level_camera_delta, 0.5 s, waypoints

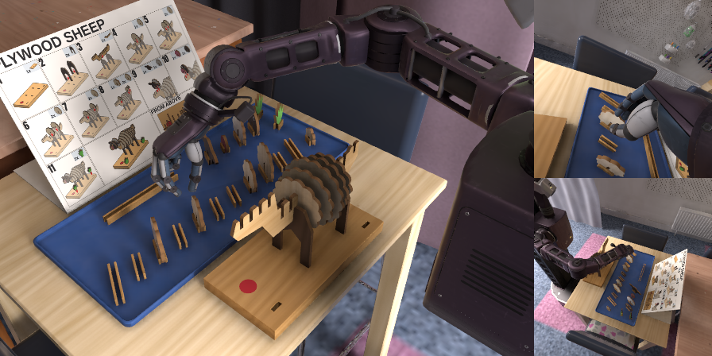R -135 569 643, 3 97 -24, -90 -8 -43, 13, tips 13 21 105, 18 46 104, 3 48 103, -8 34 55, -18 33 50. Base. Camera 712, 0 65 76, 100 0 0

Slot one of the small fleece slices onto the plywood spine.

R449539493497509489499t500500499i500500500m500500500r500500500l500500500 B500500500
